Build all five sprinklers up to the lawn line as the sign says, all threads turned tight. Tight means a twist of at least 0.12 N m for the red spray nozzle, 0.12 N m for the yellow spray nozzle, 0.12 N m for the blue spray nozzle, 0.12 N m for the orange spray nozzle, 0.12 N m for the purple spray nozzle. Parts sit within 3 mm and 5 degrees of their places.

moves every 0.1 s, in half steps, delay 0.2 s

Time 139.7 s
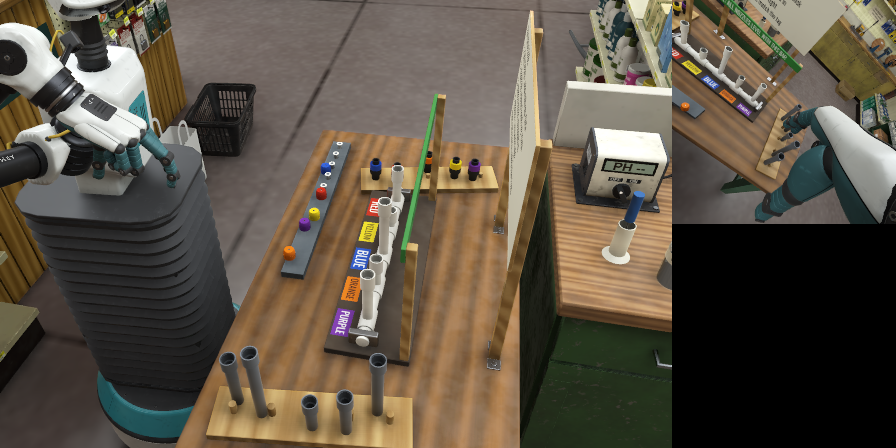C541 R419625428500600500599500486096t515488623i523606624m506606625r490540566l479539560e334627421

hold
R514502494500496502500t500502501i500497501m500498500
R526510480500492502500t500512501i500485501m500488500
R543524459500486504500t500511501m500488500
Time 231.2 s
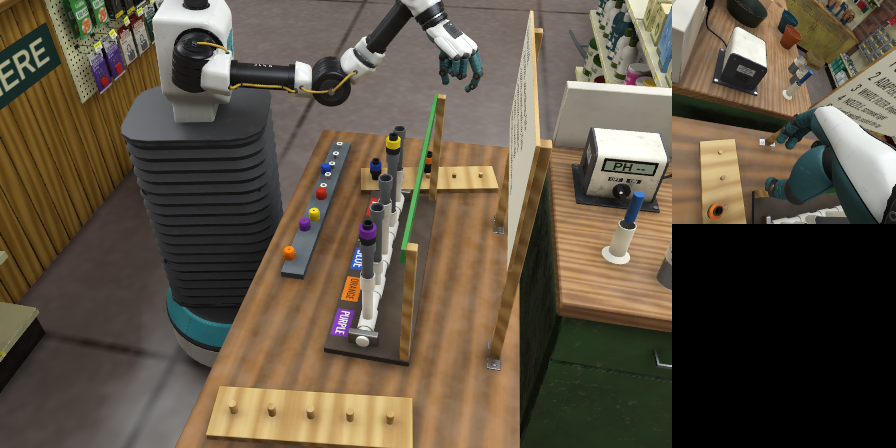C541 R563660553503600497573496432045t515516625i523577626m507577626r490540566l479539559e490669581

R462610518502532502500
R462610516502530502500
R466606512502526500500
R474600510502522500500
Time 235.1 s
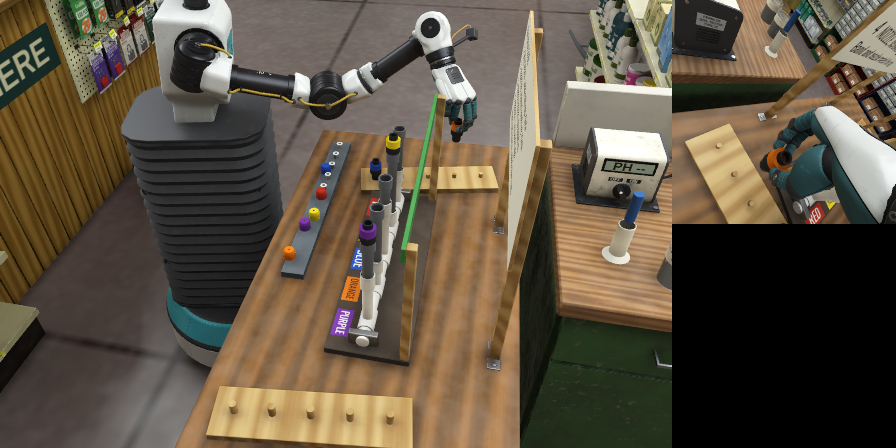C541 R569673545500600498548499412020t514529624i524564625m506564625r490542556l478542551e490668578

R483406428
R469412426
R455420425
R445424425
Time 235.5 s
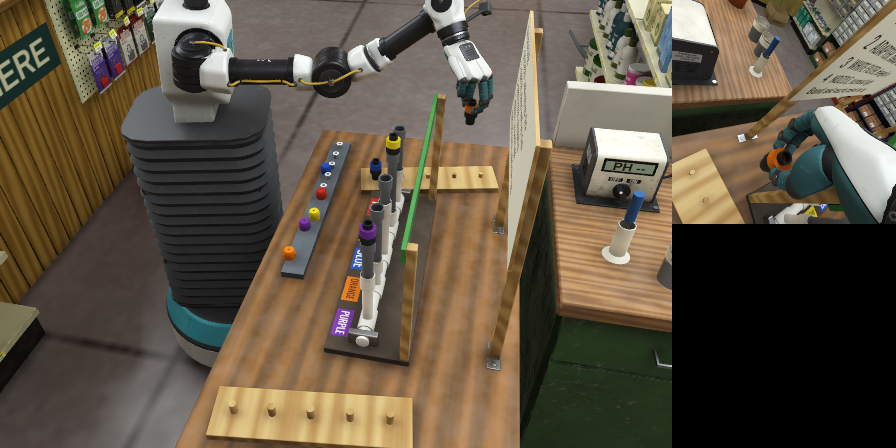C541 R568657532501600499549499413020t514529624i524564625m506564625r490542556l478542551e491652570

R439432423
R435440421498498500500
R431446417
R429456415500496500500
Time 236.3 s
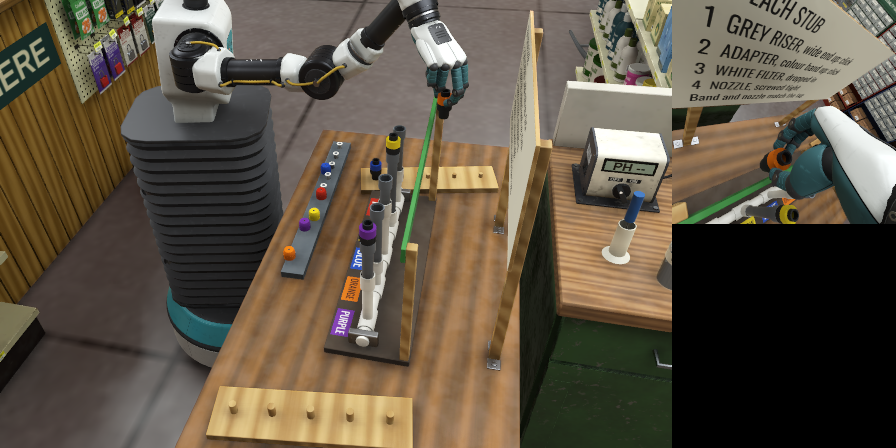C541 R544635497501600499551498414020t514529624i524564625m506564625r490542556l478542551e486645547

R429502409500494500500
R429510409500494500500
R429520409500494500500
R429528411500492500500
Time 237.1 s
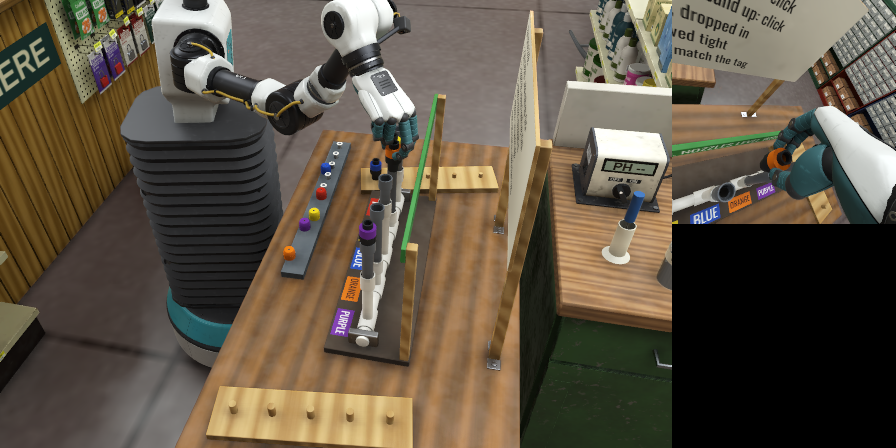C541 R516644457500600500559500419020t514529624i524564625m506564625r490542556l478542551e468654518

R488532492
R496514500
hold
hold
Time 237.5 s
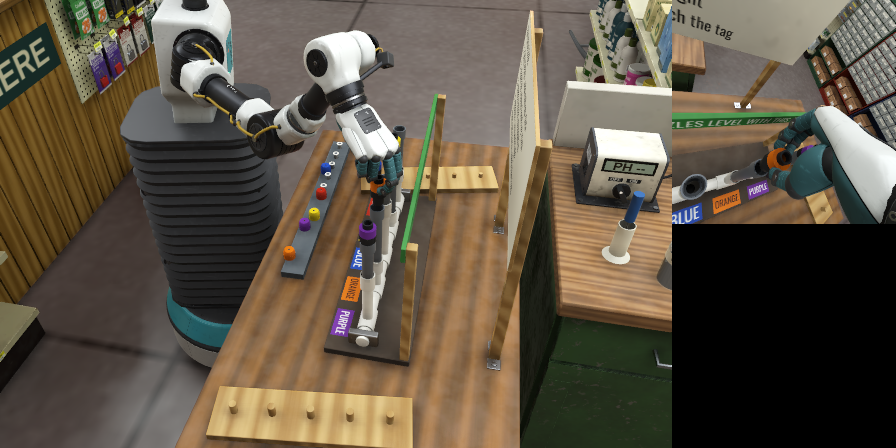C541 R513652453500600500560500420020t515529624i524564625m506564625r490543556l478542551e461661513

hold
R496498502
R494500504
R492504504
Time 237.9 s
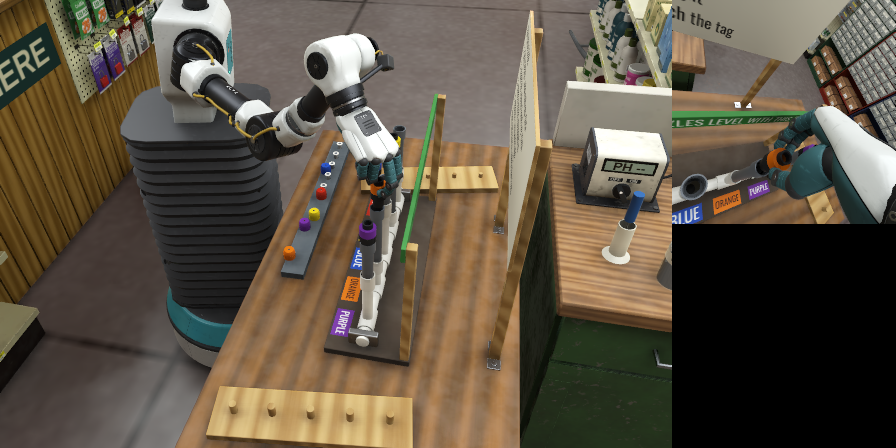C541 R513652453500600500559500420020t515529624i524564625m506564625r490543556l478542551e461661513

R494506504
R496508502
R498508502
R498508502t501517495
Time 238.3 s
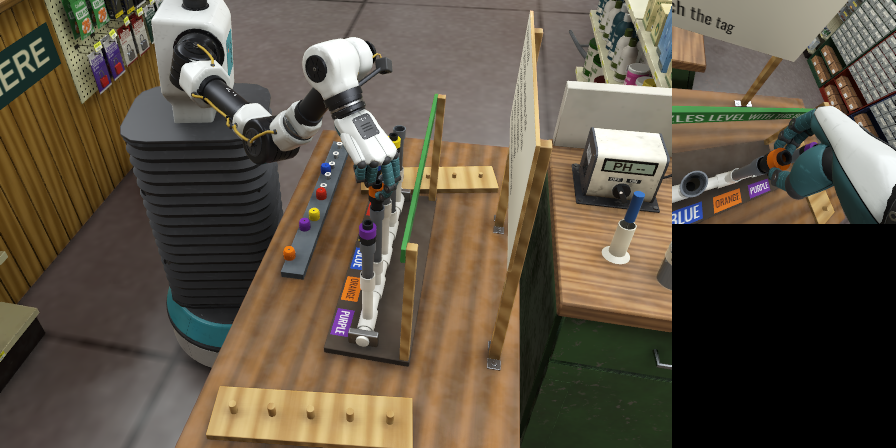C541 R512653453500600500559500420020t515529624i524564625m506564625r490543556l478542551e459663512

R498508504
R496508504
R498508502
R498508502
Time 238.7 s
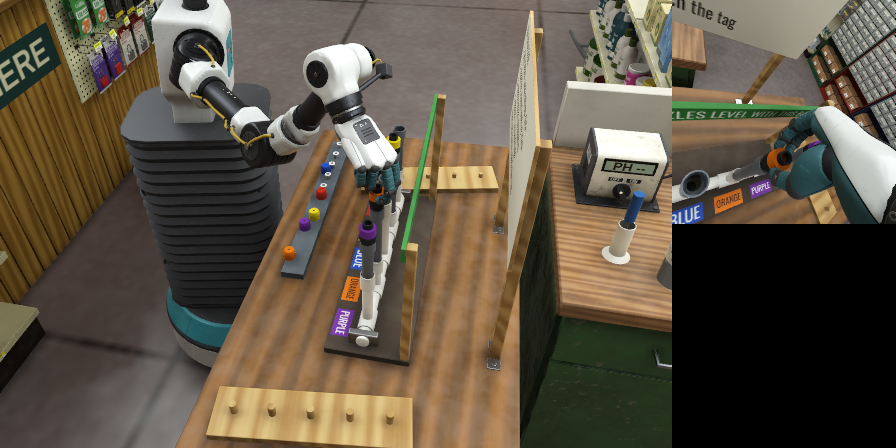C541 R512656453500600500559500420020t515529624i524564625m506564625r490543556l478542551e458665511

R498508502
R496508502
R498496502
hold
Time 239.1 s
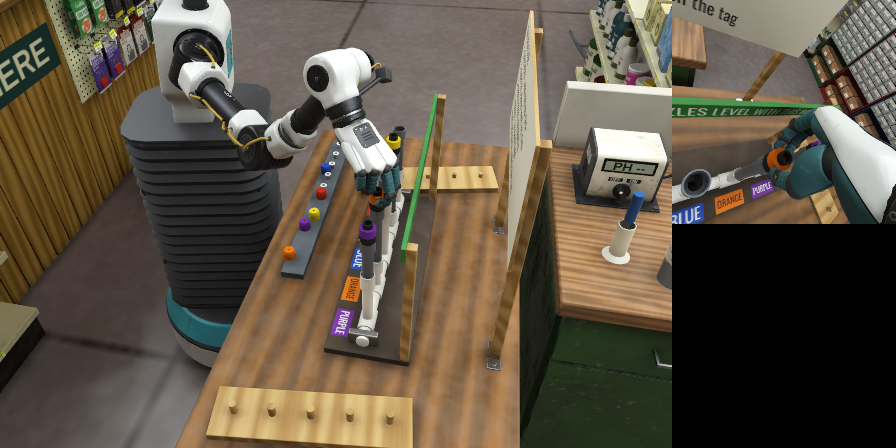C541 R512657454500600499559499420020t515529624i524564625m506564625r490543556l478542551e456666510

hold
hold
hold
hold
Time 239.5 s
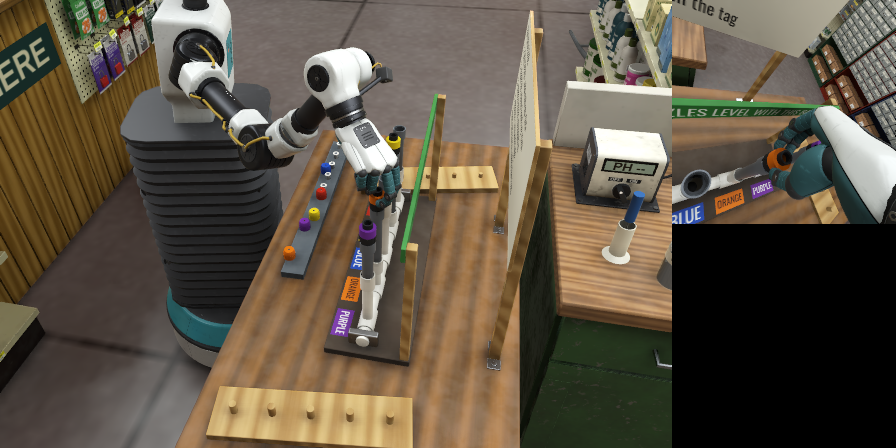C541 R512657453500600500559500420020t515529624i524564625m506564625r490543556l478542551e457666510

R496500502t501521493i498489497m500491496
R496502502t502531488i498484495m500486494
R496510502t503532487i498483495m499485494
R498518502t503532487i497483494
R498524502
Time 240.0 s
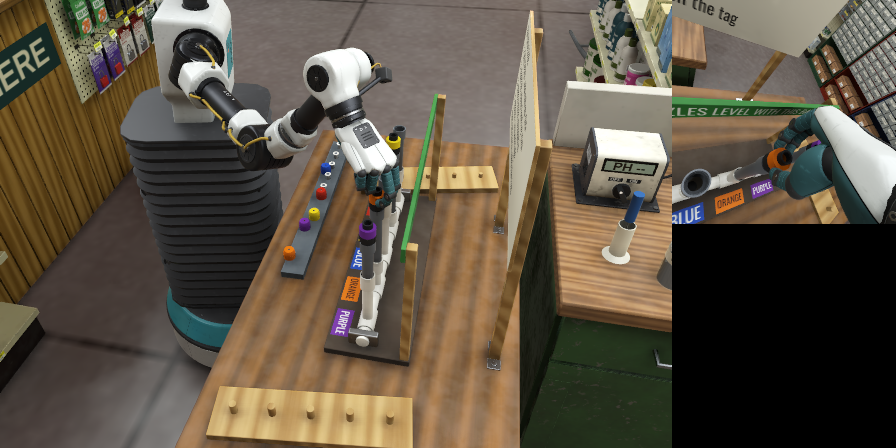C541 R512657454500600499559499420019t514529624i524563625m507564625r490543556l478542551e456667510

R498530500
R500532500t505532486i498483494
R500530498
hold
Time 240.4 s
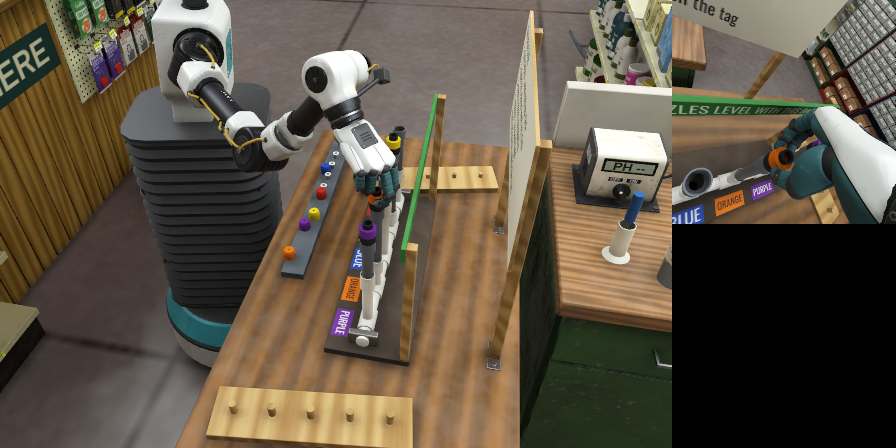C541 R512658454502600498560497420018t514530624i523564625m505564625r490543556l478542551e454668508

hold
hold
R500512500
R500498500
R500496500
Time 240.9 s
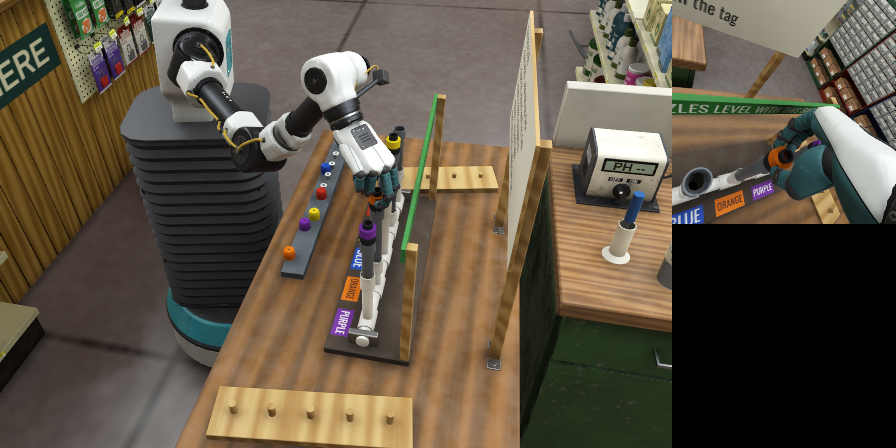C541 R512658454502600499560498420018t515530623i525564625m506564625r490543556l478542551e454668509

hold
hold
R496494504500500500500t503525491i497488496m500489495
R496490508t501509498i499496499m500496499
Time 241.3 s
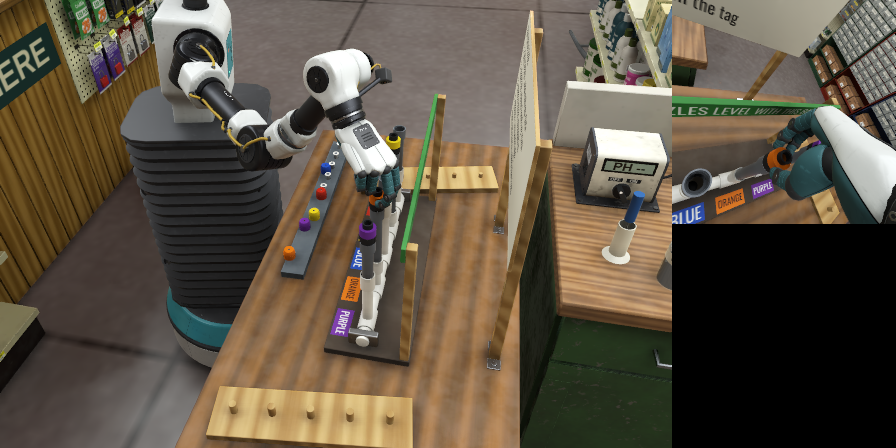C541 R512658454500600500560500420018t515530624i525564625m506563625r490543556l478542551e456667510

R496490508t500499500i500501500m500501500
R496488508t500497500i501503500m500503500
R496478506t500495500i500504500m500504500
R496466506t500487500i500512500m500512500r500498504l500500503
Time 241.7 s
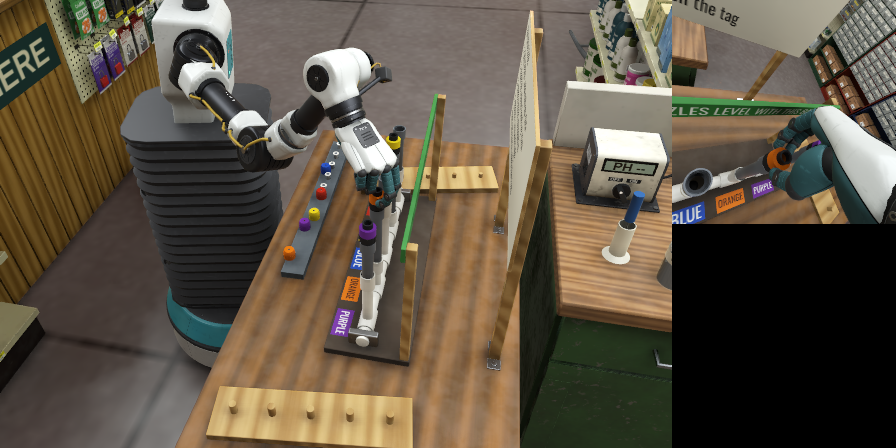C541 R512657454500600500560500420025t515527624i525567625m506567625r490543556l478542551e456666510

R498452508498496498500t500490500i499511499m500512499r500499504l500499503
R500446510494494496500i499506500m500506500r500498507l501498506
R502450514490490494500l500499503
R504460522490486492500r500500503l500500503
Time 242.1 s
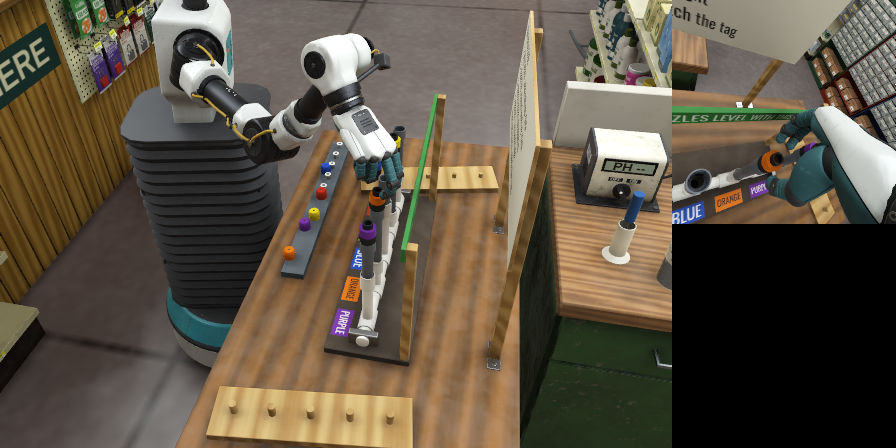C541 R512649455502600498561498421046t515517624i524578625m506578625r490541561l478540555e461661512

R504474536492484492500r500500502l500500502
R503488548494484494500r500500502
R505506558496484496500
R507520562498484498500r500500501l500500501
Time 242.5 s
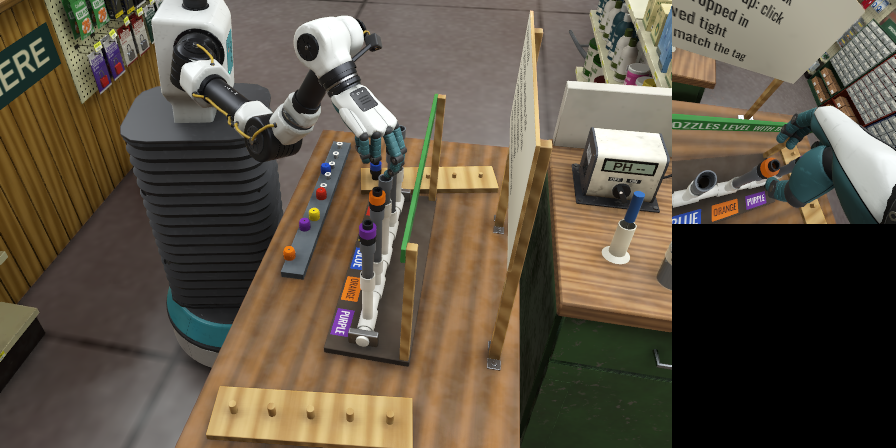C541 R514644461507599493569490428046t515516624i524577626m506577625r490541565l478540558e460663512

R505526554500486500500
R503522540502488500500
R500510522l501499501
hold
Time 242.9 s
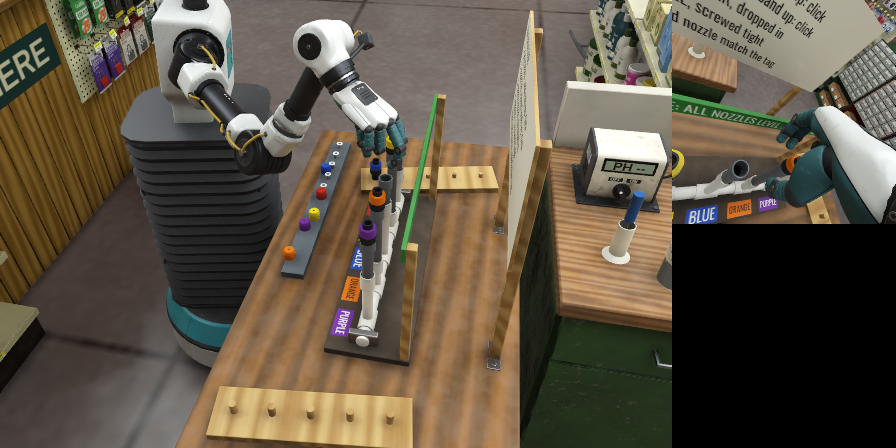C541 R515649471508599492575489435046t515516624i524577626m506577625r490541566l478540559e453670508

hold
hold
hold
B499499501
B496497504
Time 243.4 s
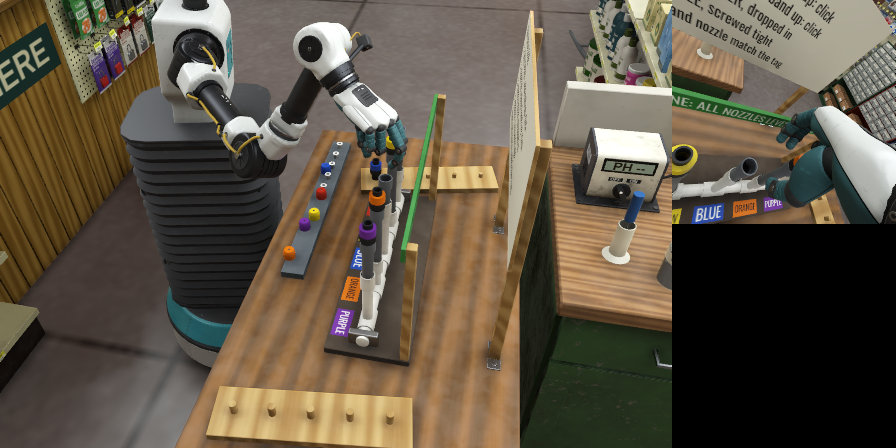C541 R515649472508599493576489436046t515516624i524577626m506577625r490541566l479539560e452670508

B491494508
B485490512
B480487517
B476484521
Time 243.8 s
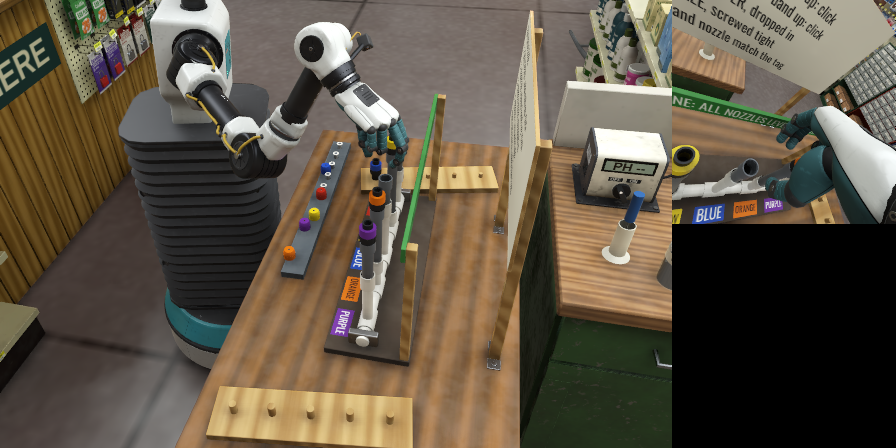C541 R515649472508599493577489437046t515516624i524577626m506577625r490541566l479539560e451670507

B472481525
B469478527
B465476531
B462473533
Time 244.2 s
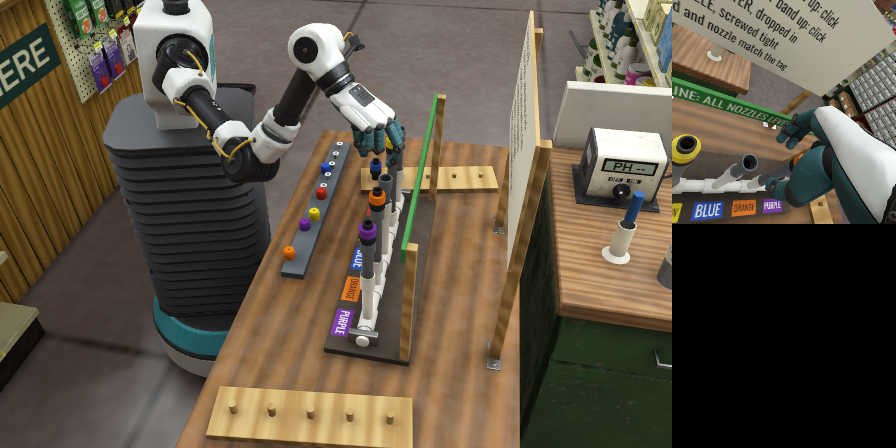C541 R514649473509599494581489443046t515516624i524577626m506577625r490541566l479539560e448670503

B461472535
B459470537
B458470538
B456469539
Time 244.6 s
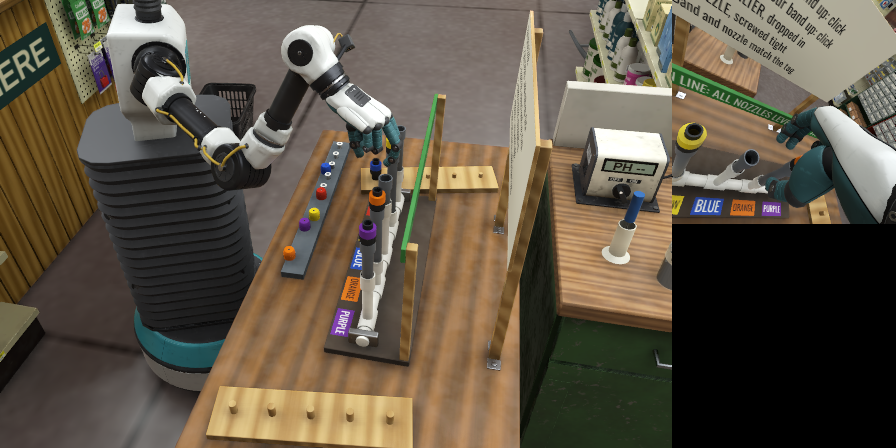C541 R512649473510599495586489451046t515516624i524577626m506577625r490541566l479539560e443670497

B457470538
B457469538
B458470537
B460471536
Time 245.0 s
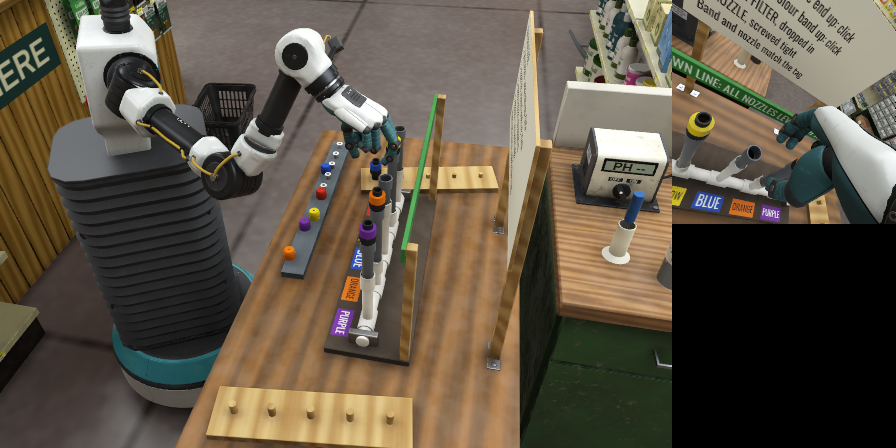C541 R510649474510599496592489462046t515516624i524577626m506577625r490541566l479539560e440670490

B462474534
B465476531
B468478528
B472480525
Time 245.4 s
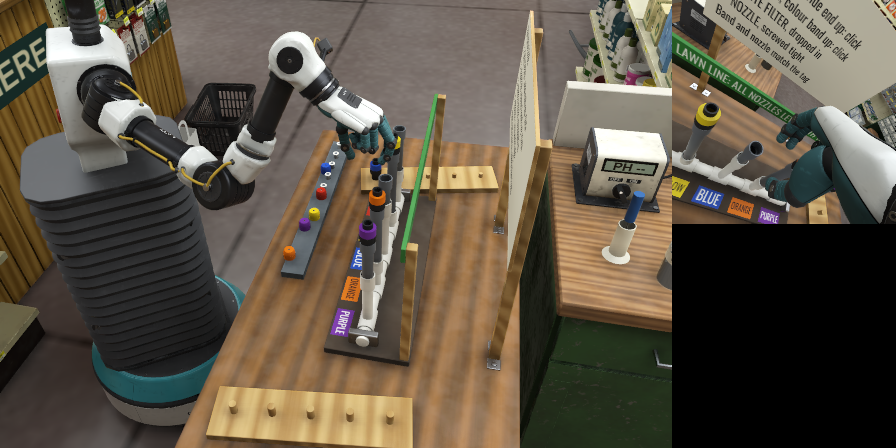C541 R508649474510599497595489470046t515516624i524577626m506577625r490541566l479539560e437670483

B476483522
B481487517
B485490513
B490493509
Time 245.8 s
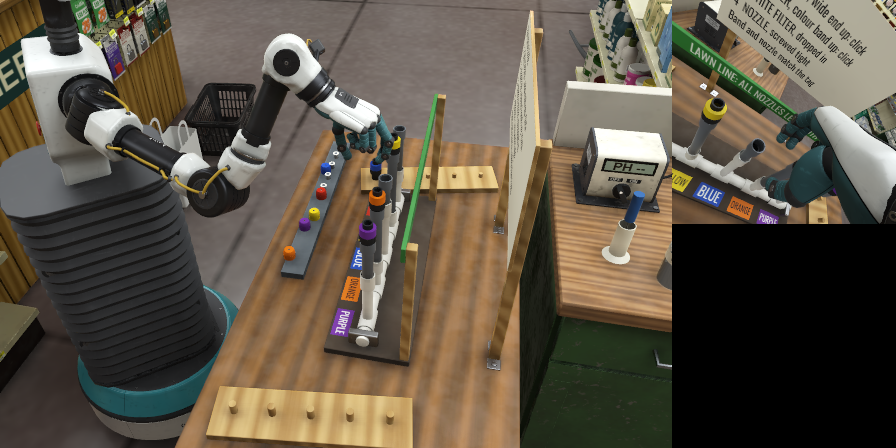C541 R507649473511599498597489476046t515516624i524577626m506577625r490541566l479539560e435670479

hold
hold
hold
hold
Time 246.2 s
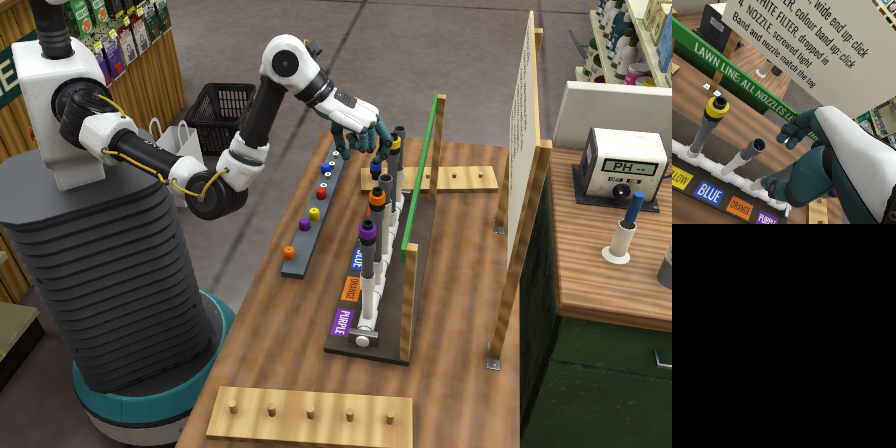C541 R507649474511599498597489478046t515516624i524577626m506577625r490541566l479539560e435670477

hold
hold
R500492516500496496500
R506490538498490492500
